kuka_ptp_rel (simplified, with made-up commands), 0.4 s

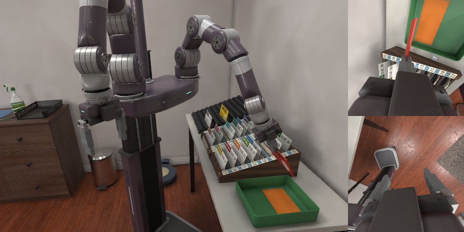R joints 55 0 29 123 0 28 -55, 215 -406 394, 0 0 -100, 0 -100 0, 94. L joints -16 36 63 53 -61 27 25, 519 152 205, 32 32 -89, -64 -62 -45, 2. Torso joints 954. Base. Camera 706 -679 671, -61 70 -37, 77 64 -5

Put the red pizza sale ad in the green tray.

R: PTP_REL {A1 0.10, A2 -0.17, A3 0.01, A4 0.17, A5 0.04, A6 -0.05, A7 -0.14}
L: PTP_REL {A1 -10.02, A2 24.58, A3 -7.19, A4 -22.19, A5 -8.68, A6 14.56, A7 12.90}
L: GRIP(0.0)
